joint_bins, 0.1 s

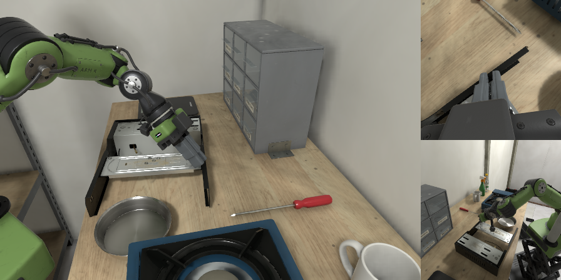R joints -76 56 27 72 68 19 33, 231 507 940, 63 13 -77, 21 -98 0, 7. Torso joints 193. Camera 563 84 1335, -48 69 -54, 83 56 -2

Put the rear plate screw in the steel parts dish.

135 122 133 144 118 119 126 1 128
